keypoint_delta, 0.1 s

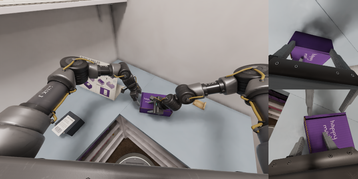R 115 585 350, -44 83 35, 15 -31 94, 58. L 42 580 428, 39 92 -6, 15 1 99, 110. Base. Head 3 48. Camera 663, 0 74 67, 100 0 0

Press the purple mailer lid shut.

R516502496500498507504502498 L521509499501501502488503495 B500500521
